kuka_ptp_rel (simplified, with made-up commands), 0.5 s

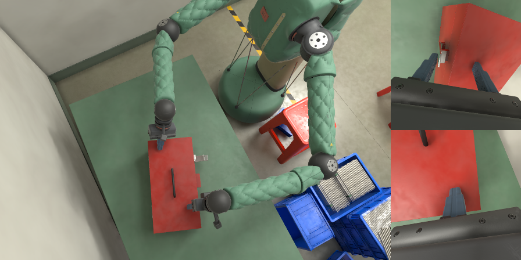R joints 76 0 -64 73 -123 78 -12, 906 297 178, 38 40 -84, 92 -28 28, 0. L joints 71 63 -56 82 -99 86 82, 881 601 162, 31 -12 -94, 87 -36 33, 71. Torso joints 568. Camera 959 615 1460, -17 -23 -96, -87 48 4

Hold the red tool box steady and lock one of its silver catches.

R: PTP_REL {A1 0.01, A2 -0.11, A3 -0.02, A4 -0.28, A5 0.03, A6 -0.07, A7 -0.14}
R: GRIP(0.5)
L: PTP_REL {A1 0.19, A2 -0.67, A3 -0.11, A4 -0.93, A5 -0.07, A6 0.22, A7 -0.25}
L: GRIP(37.9)
